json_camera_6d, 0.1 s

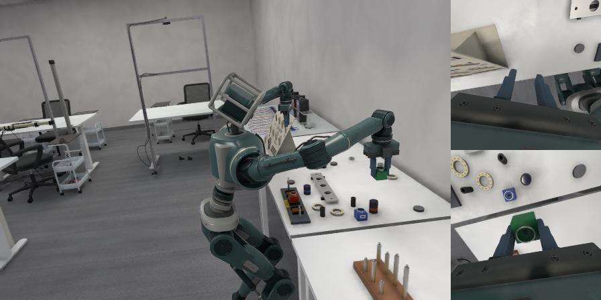R 579 85 1212, 11 94 33, 99 -12 -1, 39. L 350 -149 1839, 10 94 32, -36 33 -87, 35. Base. Camera 747, -11 -94 -32
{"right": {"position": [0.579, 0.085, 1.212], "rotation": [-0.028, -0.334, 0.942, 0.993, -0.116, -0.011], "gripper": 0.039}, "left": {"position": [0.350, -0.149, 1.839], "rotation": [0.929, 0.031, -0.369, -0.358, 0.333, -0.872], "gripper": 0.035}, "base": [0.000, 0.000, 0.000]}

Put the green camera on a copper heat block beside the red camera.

{"right": {"position": [0.579, 0.084, 1.211], "rotation": [-0.028, -0.333, 0.942, 0.993, -0.116, -0.011], "gripper": 0.029}, "left": {"position": [0.350, -0.149, 1.839], "rotation": [0.929, 0.030, -0.370, -0.358, 0.334, -0.872], "gripper": 0.035}, "base": [-0.001, -0.010, -0.117]}
